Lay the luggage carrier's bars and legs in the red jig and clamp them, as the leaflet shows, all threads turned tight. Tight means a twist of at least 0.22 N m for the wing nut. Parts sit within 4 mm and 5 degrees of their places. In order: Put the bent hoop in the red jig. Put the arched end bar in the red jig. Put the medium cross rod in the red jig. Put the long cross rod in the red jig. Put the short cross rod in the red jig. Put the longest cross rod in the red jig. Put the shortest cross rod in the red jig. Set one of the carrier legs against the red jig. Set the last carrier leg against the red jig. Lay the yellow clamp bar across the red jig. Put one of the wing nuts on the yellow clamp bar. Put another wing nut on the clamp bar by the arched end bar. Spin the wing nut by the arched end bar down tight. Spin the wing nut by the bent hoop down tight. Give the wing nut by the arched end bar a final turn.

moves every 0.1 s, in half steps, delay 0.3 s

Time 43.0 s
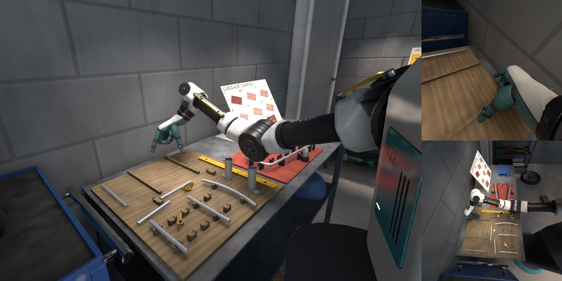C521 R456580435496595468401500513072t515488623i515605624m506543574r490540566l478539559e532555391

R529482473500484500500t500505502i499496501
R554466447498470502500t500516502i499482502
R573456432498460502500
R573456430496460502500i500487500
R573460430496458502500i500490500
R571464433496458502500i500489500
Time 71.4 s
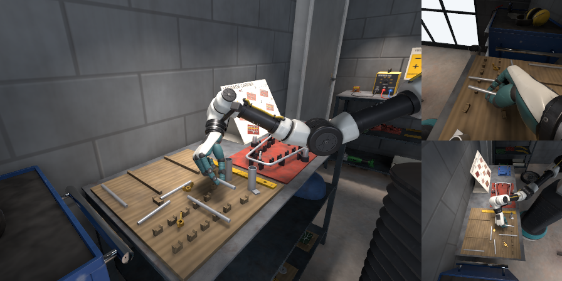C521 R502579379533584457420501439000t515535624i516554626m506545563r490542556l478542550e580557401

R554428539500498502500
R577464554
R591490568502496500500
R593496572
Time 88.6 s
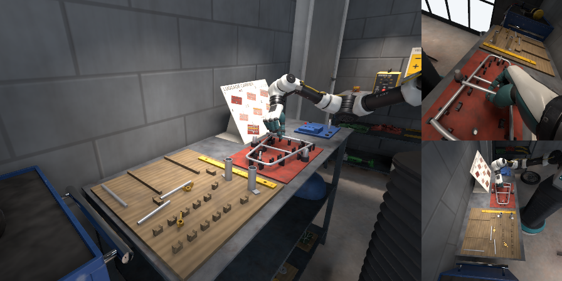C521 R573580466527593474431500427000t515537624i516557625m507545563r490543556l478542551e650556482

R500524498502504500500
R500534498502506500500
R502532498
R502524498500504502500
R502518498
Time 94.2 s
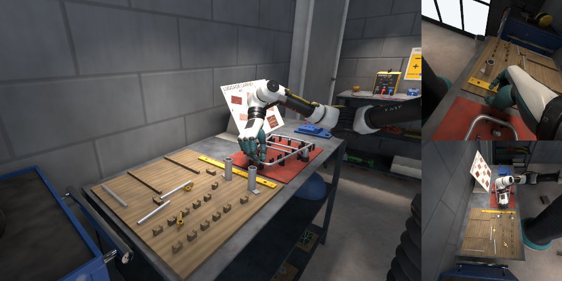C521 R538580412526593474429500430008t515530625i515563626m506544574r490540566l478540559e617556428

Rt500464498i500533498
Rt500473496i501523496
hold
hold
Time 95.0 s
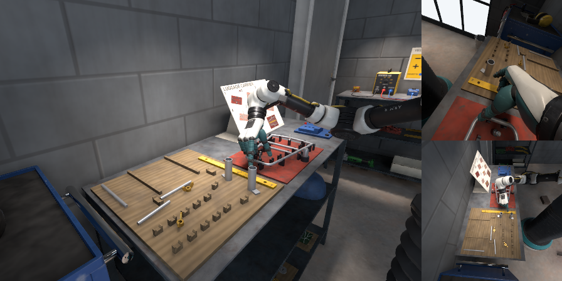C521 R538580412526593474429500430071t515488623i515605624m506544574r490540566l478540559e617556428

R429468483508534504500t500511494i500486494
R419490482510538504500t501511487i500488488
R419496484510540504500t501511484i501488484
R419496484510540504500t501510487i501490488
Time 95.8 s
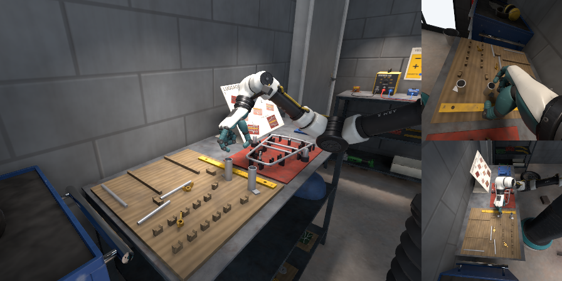C521 R518570409515595474410502456032t516514610i516579611m506544574r490540566l478540559e599562416

R433504477512540501500t500504500i500495500m500500501r499500500l501499500
R437506475512540501500t500505500i500495500m500500501
R441506475512540501500t500502500i500495500m500500501r500500501
R445508475512540499500t500502500
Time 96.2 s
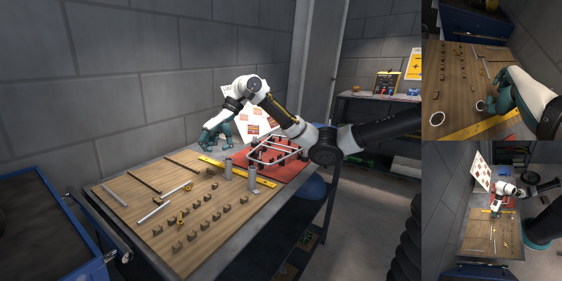C521 R501571406505597478401502486017t517525606i517571608m506544574r490540566l478540559e586566401

R447508474512540499500
R451510472512542497500t500499499i500498499m500500499r500500499
R455512470512542497500t501503498i501494498m500500497r500500497l500501498
R456512468512540497500t500500499i500499500m500500499r500500499l500501500
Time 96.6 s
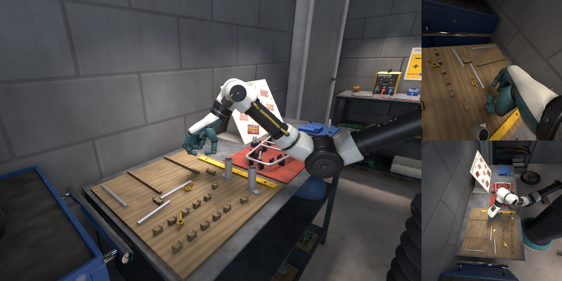C521 R490572402501599483400502509011t517528606i517566608m506543575r490540566l479539560e576567385

R458512468512540497500t500503499i500497499m500500499r500500499l500501499
R458516468512540497500t500499501i499502501m500500502r500500502l500500501
R461522470512540497500i500502501
R467540474510534498500t500499501
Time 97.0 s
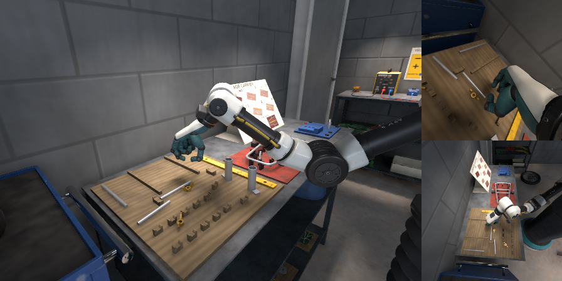C521 R480574397499599490407503536008t517530605i518562607m506543573r490540565l479539559e569564371

R475554477508526498500
R485546487506516498500
R496520494
R500500498
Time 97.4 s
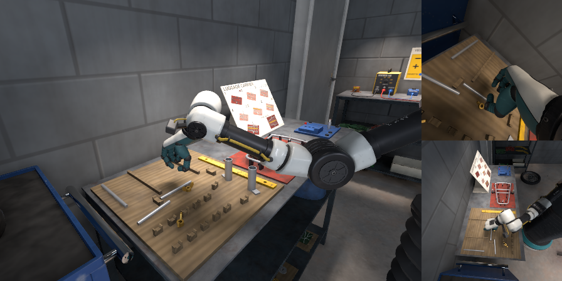C521 R470579391499600498421501561009t517530606i518564608m506543574r490540566l478539559e564558360

hold
hold
hold
R506514498500500502500
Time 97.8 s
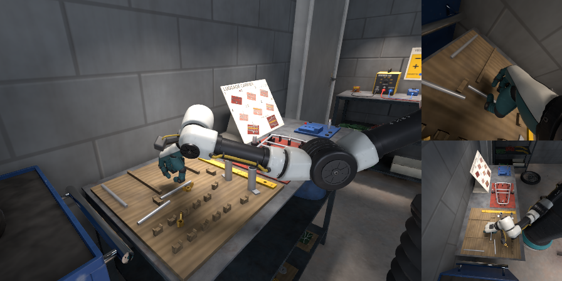C521 R468586390501600500426500567009t517530606i518564608m506543574r490540566l478539559e563557358

R510532498
R510546498
R506540498
R502532498
R502524498
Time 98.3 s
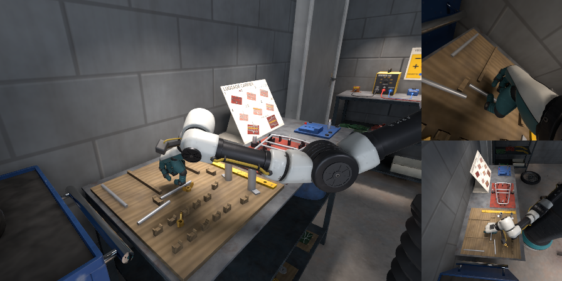C521 R469589390500600500426500567009t517530606i518564608m506543574r490540566l478539559e564559358

R502510498
hold
hold
Rt500505500i500496500
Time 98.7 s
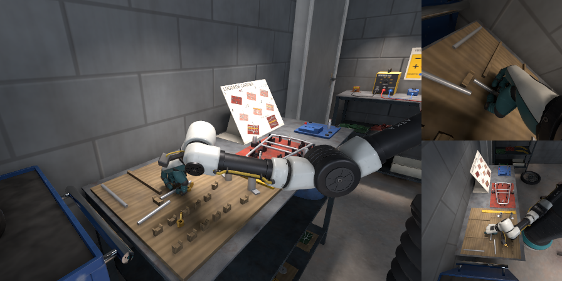C521 R469596390500600500426500567009t517530606i518564608m506543574r490540566l478539559e566561358

hold
Ri500496500
Ri500496500
Ri500496501
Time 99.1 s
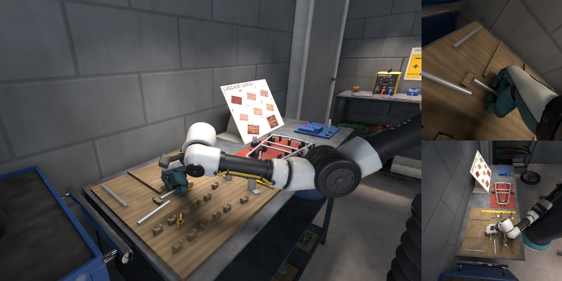C521 R469597390499600500426499567006t517532606i518563607m506543574r490540566l478539559e566562358

Ri500496501
Rt500502500i500496500
Rt500503500i500495500
Rt500499500i500499500
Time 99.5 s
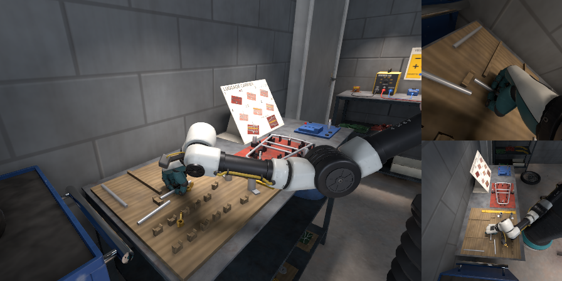C521 R469597390499600500426499567001t517535606i518559608m506543574r490540566l478539559e566562358

Rt500501499i500498499m500500499r500500499l500500499
Rt501504497i501496497m500500497r500500497l501500497
Rt501506496i501495497
Rt501506497i501495498m500500497r500500497
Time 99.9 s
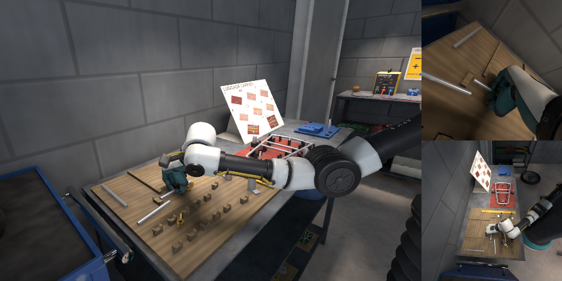C521 R469596390499600500426499567000t517535607i518557608m506543574r490540566l478539559e566562358

Rm500500497r500500497l501500498
Rm500500497l500500498
Ri501495498m500500497r500500497l500500498
Rm500500497r500500497l500500498
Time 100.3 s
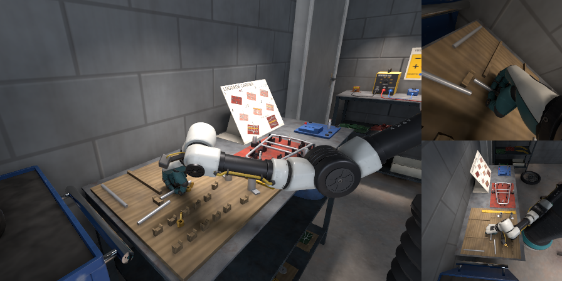C521 R469597390499600500426499567000t518536605i519556607m506543571r490540563l479539556e566562358

hold
R502496498m500500497r500501497l500501498
R502490498
R502480498
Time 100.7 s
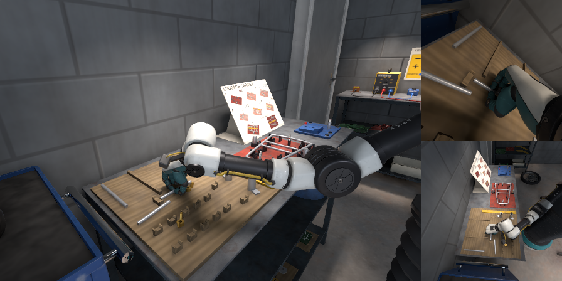C521 R469597390499600500426499567000t518536605i519556607m506544567r490540559l479540554e566562358

R502466498i501494498m500501498r499501499l500501499
R502446498
R502428498
R504434498t501506498m500501499r500502499l500501499
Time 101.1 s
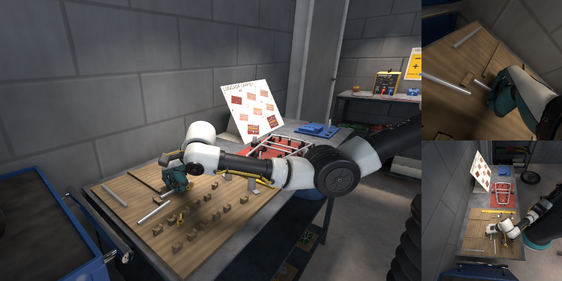C521 R469595390500600500426500567000t518536605i519556607m506544565r490541557l479540552e566561358

R504460498
hold
hold
B500500499
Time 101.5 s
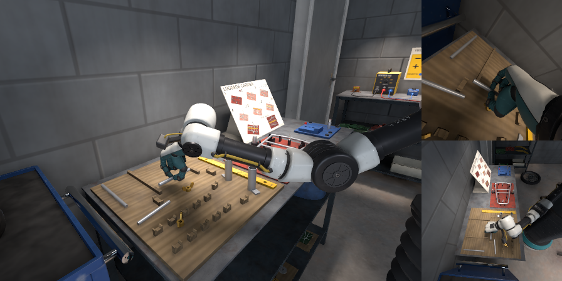C521 R469585390499600500426499567000t518536606i519555608m506545563r490542557l478541551e564558358

R502494498 B497496489
B491489472
B485483455
B482480447
B484481450
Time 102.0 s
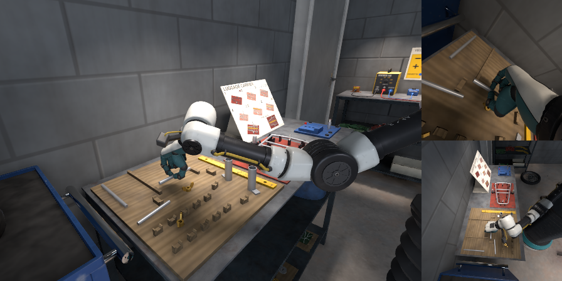C521 R470584392500600500426500568000t518536606i519556608m506545563r490543556l478542551e564558359

B488486463
R496498490500498500500 B494494482
R491498486
hold
